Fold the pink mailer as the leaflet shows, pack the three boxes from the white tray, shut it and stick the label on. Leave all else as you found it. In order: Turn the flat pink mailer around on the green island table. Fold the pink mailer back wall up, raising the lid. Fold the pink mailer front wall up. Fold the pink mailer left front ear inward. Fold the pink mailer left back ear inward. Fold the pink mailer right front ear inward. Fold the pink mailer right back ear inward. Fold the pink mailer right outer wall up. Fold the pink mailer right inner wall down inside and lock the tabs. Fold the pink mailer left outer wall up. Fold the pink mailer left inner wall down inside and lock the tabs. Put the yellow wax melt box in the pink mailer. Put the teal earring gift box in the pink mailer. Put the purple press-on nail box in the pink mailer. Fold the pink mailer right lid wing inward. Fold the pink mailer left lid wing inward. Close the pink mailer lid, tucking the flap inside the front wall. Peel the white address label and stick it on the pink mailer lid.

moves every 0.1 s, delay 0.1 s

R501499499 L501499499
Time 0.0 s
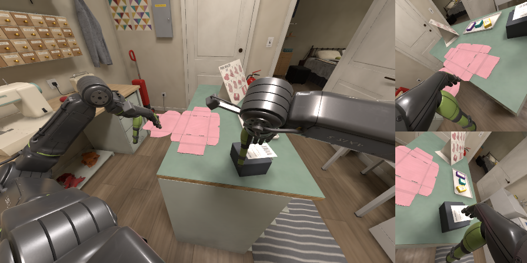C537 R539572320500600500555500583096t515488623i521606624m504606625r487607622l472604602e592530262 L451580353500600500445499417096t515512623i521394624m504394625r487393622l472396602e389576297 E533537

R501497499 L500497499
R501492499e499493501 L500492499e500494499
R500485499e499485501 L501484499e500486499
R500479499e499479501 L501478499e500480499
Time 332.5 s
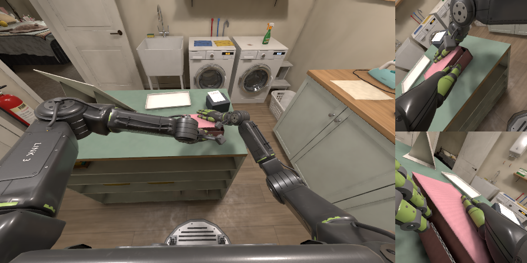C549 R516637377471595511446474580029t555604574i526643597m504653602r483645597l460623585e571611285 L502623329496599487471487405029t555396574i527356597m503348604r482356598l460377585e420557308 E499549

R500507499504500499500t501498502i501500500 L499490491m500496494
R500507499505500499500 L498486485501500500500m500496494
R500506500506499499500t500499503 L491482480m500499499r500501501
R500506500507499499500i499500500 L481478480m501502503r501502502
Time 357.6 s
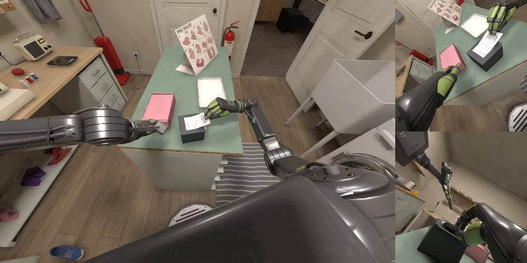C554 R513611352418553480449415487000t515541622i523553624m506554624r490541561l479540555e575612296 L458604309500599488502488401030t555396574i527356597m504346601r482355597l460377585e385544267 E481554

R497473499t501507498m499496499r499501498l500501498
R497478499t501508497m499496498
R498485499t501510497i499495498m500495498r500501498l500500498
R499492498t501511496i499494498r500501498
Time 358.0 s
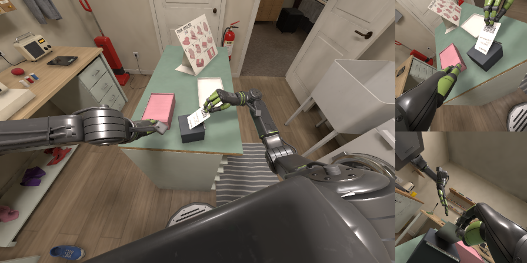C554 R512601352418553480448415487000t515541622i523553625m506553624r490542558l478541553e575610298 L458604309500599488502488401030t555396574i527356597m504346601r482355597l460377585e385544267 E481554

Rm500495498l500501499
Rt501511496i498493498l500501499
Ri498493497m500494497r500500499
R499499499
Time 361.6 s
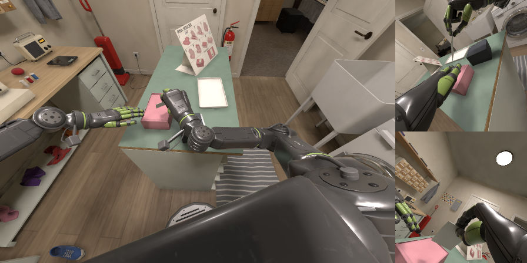C554 R469583346463553576477415547000t515542623i523552625m507553624r490543556l478542551e564601311 L423614333517597515426523437030t555396574i527356597m504346601r482355597l460377585e372560243 E481554

R491495497500509500500t501511496i499494498m499493497r500501499
R496497498500505500500
R500498499500502500500
hold
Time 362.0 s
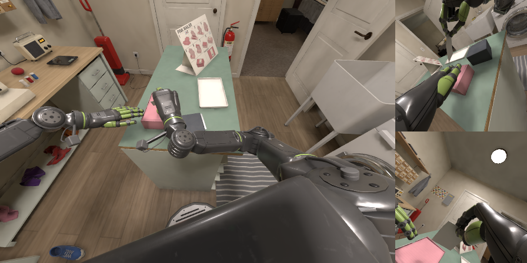C554 R466582346470553579481415550000t515541623i523552625m507552624r490543556l478542551e556603311 L424614333517597515426523437030t555396574i527356597m504346601r482355597l460377585e372560243 E481554

hold
hold
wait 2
R503499500 L502498498
L502498497
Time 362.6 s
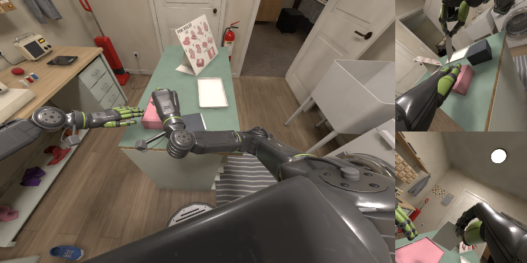C554 R466582346470553579481415550000t515541623i523552625m507552624r490543556l478542551e556603311 L424614333517597515426523437030t555396574i527356597m504346601r482355597l460377585e372560243 E481554

L502498498
R502499499
hold
hold
B501502500
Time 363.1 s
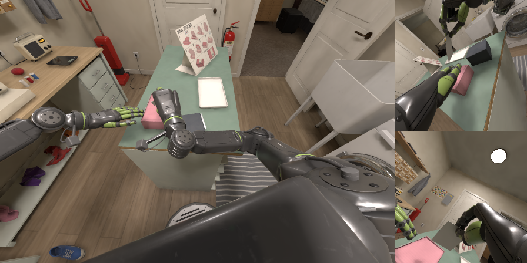C554 R466582346470553579481415550000t515541623i523552625m507552624r490543556l478542551e556603311 L424614333517597515426523437030t555396574i527356597m504346601r482355597l460377585e372560242 E481554

B504508499
B508515498
B512522497
B515529496
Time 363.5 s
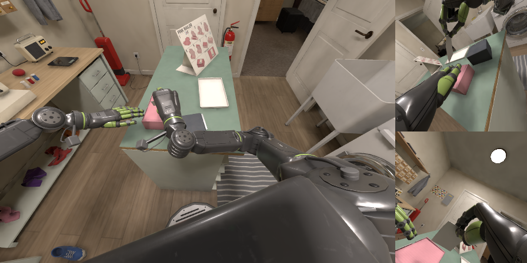C554 R466582346470553579481415550000t515541623i523552625m507552624r490543556l478542551e553603312 L423614333517597515426522437030t555396574i527356597m504346601r482355597l460377585e369560243 E481554

B519536495
B522541495
B524546494
B527550493
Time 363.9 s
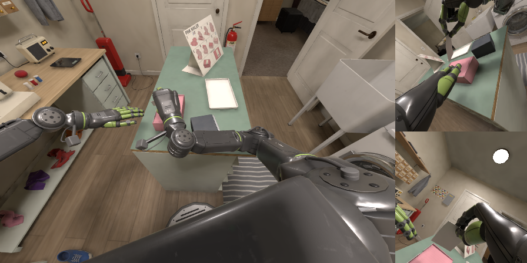C554 R466582346470553579481415550000t515541623i523552625m507552624r490543556l478542551e556603311 L424614333517597515426522437030t555396574i527356597m504346601r482355597l460377585e371560243 E481554

B529554492
B531557492
B532559492
B533561492
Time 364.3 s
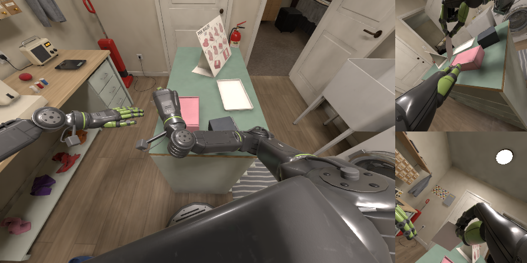C554 R466582346470553579481415550000t515541623i523552625m507552624r490543556l478542551e556603311 L424614333517597515426523437030t555396574i527356597m504346601r482355597l460377585e372560243 E481554

B533563492
B533563492
B533562492
B532559492
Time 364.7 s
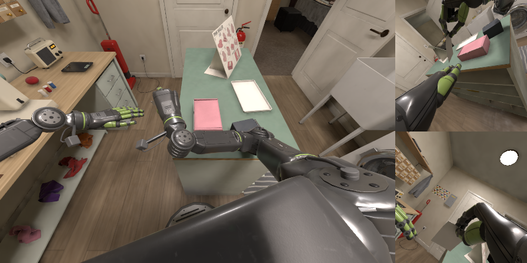C554 R467582346470553579481415550000t515541623i523552625m507552624r490543556l478542551e557603311 L424614333517597515426523437030t555396574i527356597m504346601r482355597l460377585e372560242 E481554

B530557492
B528554492
B527550493
B524545494
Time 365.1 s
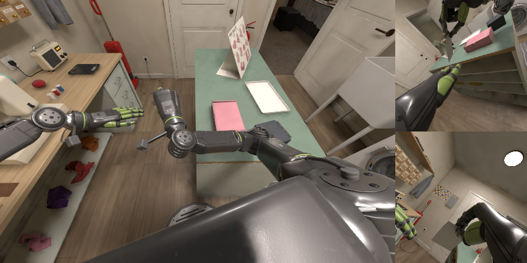C554 R467582346470553579481415550000t515541623i523552625m507552624r490543556l478542551e557603311 L424614333517597515426523437030t555396574i527356597m504346601r482355597l460377585e373560242 E481554

B521540495
B518534495
B516529496
B512522497
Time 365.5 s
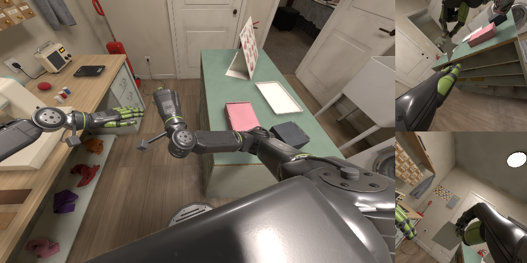C554 R467582346470553579481415550000t515541623i523552625m507552624r490543556l478542551e558603311 L425614333517597515426523437030t555396574i527356597m504346601r482355597l460377585e373560242 E481554

B508515498
R502499499 B504508499
B503504496
B508507487
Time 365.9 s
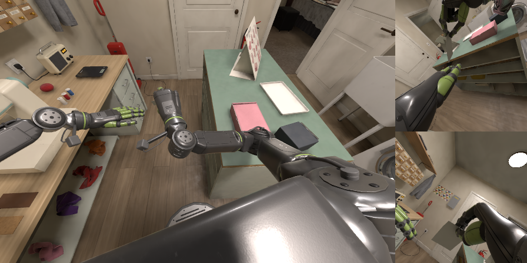C554 R467582346470553579481415550000t515541623i523552625m507552624r490543556l478542551e558603311 L425614333517597515426523437030t555396574i527356597m504346601r482355597l460377585e373559243 E481554

B517516473
B526525458
B534532446
B541537437
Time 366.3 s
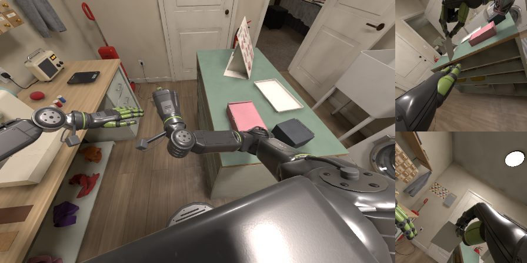C554 R466582346470553579481415549000t515541623i523552625m507552624r490543556l478542551e553603312 L423614333517597515426523437030t555396574i527356597m504346601r482355597l460377585e368560248 E481554

B545539431
B547540428
B547541427
B545539431
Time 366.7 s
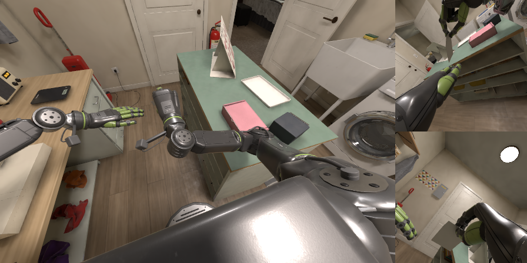C554 R466583346470553579481415550000t515541623i523552625m507552624r490543556l478542551e556603312 L424614333518597515426523437030t555396574i527356597m504346601r482355597l460377585e370560248 E481554

B541535437
B534530446
B527525457
B518517470
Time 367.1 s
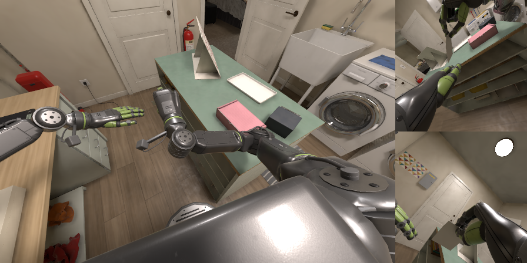C554 R467583345470553579481415550000t515541623i523552625m507552624r490543556l478542551e558603310 L425614332518597514426523437030t555396574i527356597m504346601r482355597l460377585e373559242 E481554

B509509485
B502503494
B501503493
B503506485
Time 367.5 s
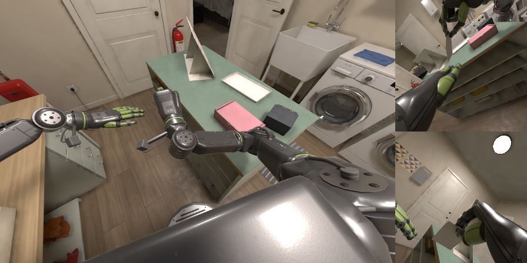C554 R467582345470553579481415549000t515541623i523552625m507552624r490543556l478542551e556603311 L424614332517597515426523437030t555396574i527356597m504346601r482355597l460377585e372559242 E481554

B506510477
B508513469
B510516462
B511518455
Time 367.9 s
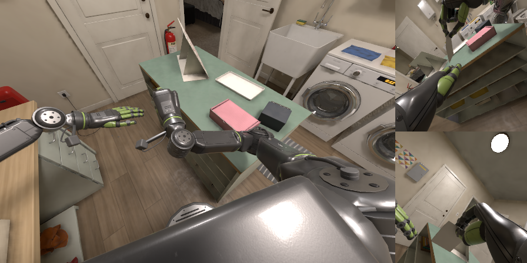C554 R466583346470553579481415550000t515541623i523552625m507552624r490543556l478542551e556603311 L424614333517597515426523437030t555396574i527356597m504346601r482355597l460377585e371560245 E481554

B513521448
B514523442
B516525437
B517527432
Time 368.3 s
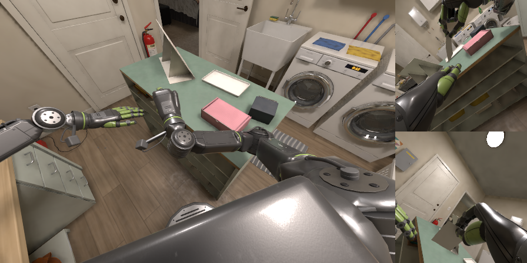C554 R466582346470553579481415549000t515541623i523552625m507552624r490543556l478542551e556603311 L424614333517597515426523437030t555396574i527356597m504346601r482355597l460377585e371560246 E481554

B519529428
B520530425
B520531421
B520532419
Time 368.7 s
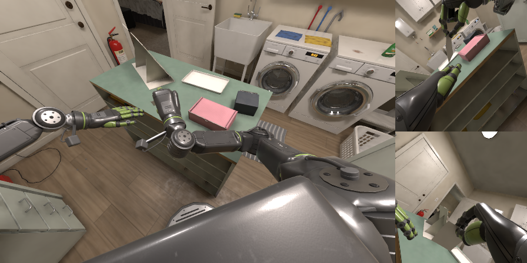C554 R466582346470553579481415550000t515541623i523552625m507552624r490543556l478542551e557603310 L424614333517597515426523437030t555396574i527356597m504346601r482355597l460377585e371560247 E481554

B521533418
B522533418
B522533417
B521532418
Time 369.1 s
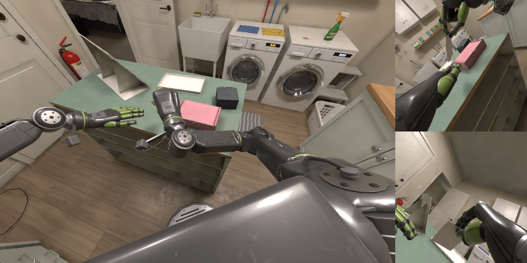C554 R466582346470553579481415549000t515541623i523552625m507552624r490543556l478542551e557603310 L424614333517597515426523437030t555396574i527356597m504346601r482355597l460377585e371560247 E481554

B521532419
B521531422
B520530424
B518528429
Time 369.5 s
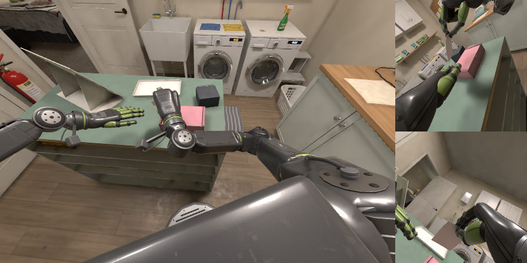C554 R467582346470553579481415550000t515541623i523552625m507552624r490543556l478542551e557603310 L424614333517597515426523437030t555396574i527356597m504346601r482355597l460377585e371560247 E481554

B517527433
B516525438
B514522443
B512520449
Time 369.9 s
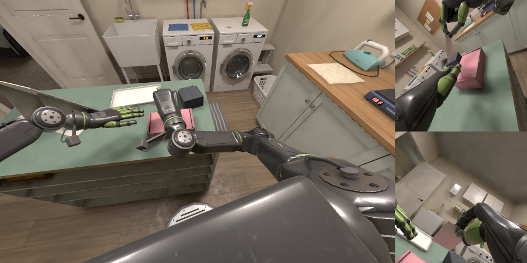C554 R467582346470553579481415550000t515541623i523552625m507552624r490543556l478542551e557603310 L424614333517597515426523437030t555396574i527356597m504346601r482355597l460377585e372560245 E481554

B511518456
B509515463
B507512470
B505509477
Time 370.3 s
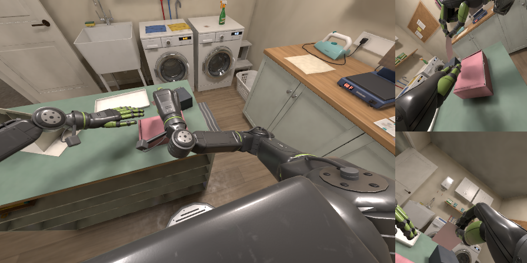C554 R467582346470553579481415550000t515541623i523552625m507552624r490543556l478542551e557603311 L424614333517597515426523437030t555396574i527356597m504346601r482355597l460377585e372560244 E481554

Rt502512496m499493496 B504506485
B502503493
hold
hold
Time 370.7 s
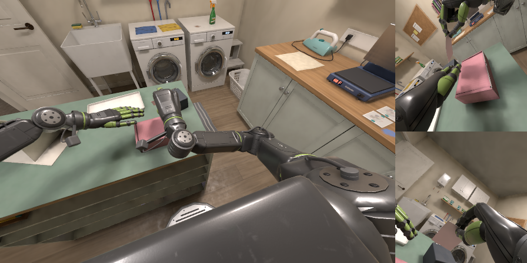C554 R467582346470553579481415550000t516542623i523553625m507552624r490543556l478542551e557603311 L424614333517597515426523437030t555396574i527356597m504346601r482355597l460377585e372560242 E481554

hold
E512500
E537499
E564499
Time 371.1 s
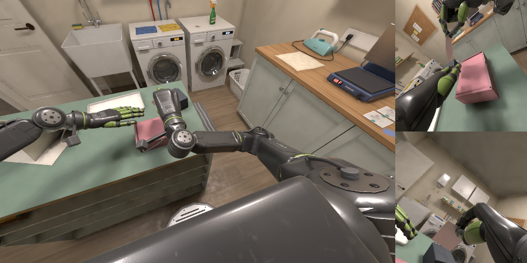C554 R469582347472553580482415550000t516542623i523553625m507552624r490543556l478542551e558603310 L426614335518597514424523439030t555396574i527356597m504346601r482355597l460377585e372560246 E483554

E578498
E570498
E545499
hold
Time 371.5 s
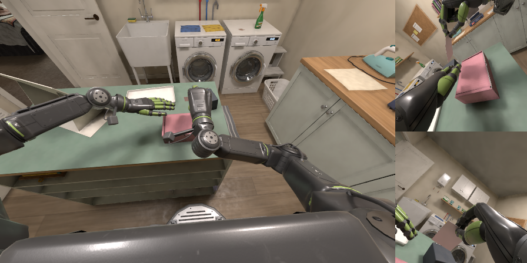C553 R505583350497553585498415553000t516542623i523553625m507552624r490543556l478542551e579603289 L461614351521597508410523464030t555396574i527356597m504346601r482355597l460377585e383560282 E500553

hold
hold
hold
hold
hold
